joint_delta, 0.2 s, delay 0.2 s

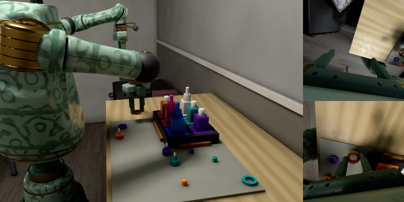R joints 81 -8 -96 82 107 -101 11, 373 116 63, 1 0 -100, 93 36 1, 36. L joints 125 87 -106 112 141 -126 70, 366 458 253, 1 0 -100, 0 -100 0, 110. Torso joints 367. Base. Camera 196 -868 449, 22 92 -33, 97 -24 -2

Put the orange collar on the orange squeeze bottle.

R566537583455602408240486
